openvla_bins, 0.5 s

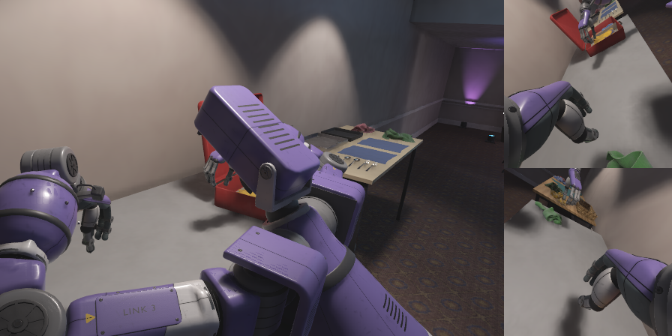R -107 47 1181, -17 95 27, -86 0 -51, 30, tips 15 25 124, 21 69 125, 4 69 125, -13 69 122. L -332 154 760, -9 94 32, -11 31 -95, 34, tips 15 -22 125, 20 -71 126, 4 -71 125, -13 -72 121. Base. Camera 604, 9 -95 -31

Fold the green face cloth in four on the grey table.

128 128 128 128 128 128 79 128 128 128 128 128 128 128 128 128 128 128 128 128 128 128 128 128 128 91 128 128 128 128 128 128 128 128 128 128 128 128 127 151 130
